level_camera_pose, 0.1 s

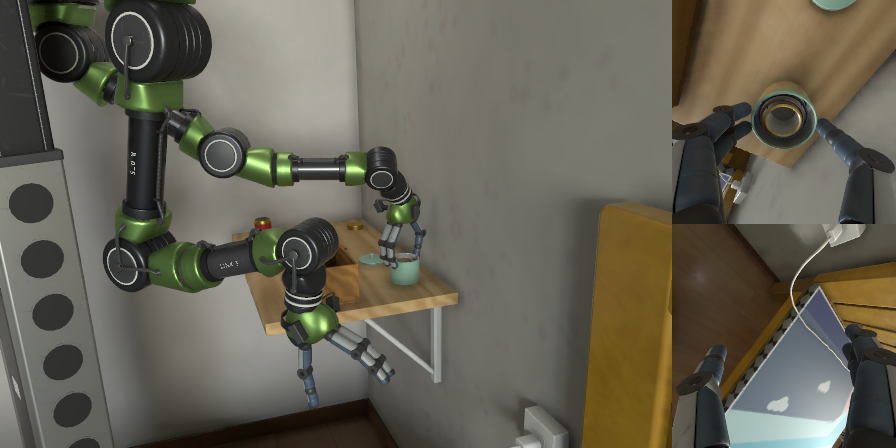R -8 493 794, 46 86 -21, 78 -50 -36, 126, tips 0 -75 146, 12 74 147, -12 74 147. L 140 455 1281, -1 100 0, 76 1 65, 70, tips 0 44 145, 12 -43 147, -12 -43 147. Base. Camera 515, -1 27 96, 100 5 0
R498623449546586479578450464126t500500500i500500500m500500500 L535614570499600500576501565070t500500500i500500500m500500500 B500500500

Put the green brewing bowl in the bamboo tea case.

L535614570500600500576501565065t500499500i500506500m500504500
